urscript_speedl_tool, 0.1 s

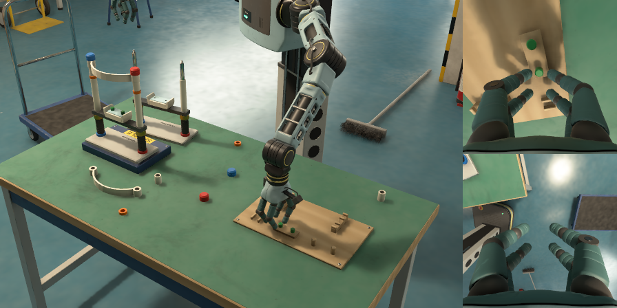R -429 736 2240, 0 100 0, -71 0 70, 29, tips 18 -23 131, 19 23 131, -19 23 131, -19 -22 131. L 126 1015 1290, 0 100 0, -77 0 -64, 21, tips 18 18 131, 19 -19 131, -19 -19 131, -19 19 131. Base. Camera 1787, 0 52 85, 100 0 0

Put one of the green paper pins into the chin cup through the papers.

speedl(in_tool([0.000, 0.000, 0.000, 0.00, 0.00, 0.00]), a=5) # right
rq_move(187) # right
set_thumb([0.000, 0.000, 0.000]) # right
set_index([0.000, 0.000, 0.000]) # right
set_middle([0.000, 0.000, 0.000]) # right
set_ring([0.000, 0.000, 0.000]) # right
speedl(in_tool([0.006, -0.003, 0.003, 0.00, 0.00, 0.00]), a=5) # left
rq_move(210) # left
set_thumb([0.000, -0.021, 0.000]) # left
set_index([0.000, 0.024, -0.004]) # left
set_middle([0.000, 0.016, -0.007]) # left
set_ring([0.000, -0.016, -0.008]) # left
set_base([0.000, 0.000, 0.00])
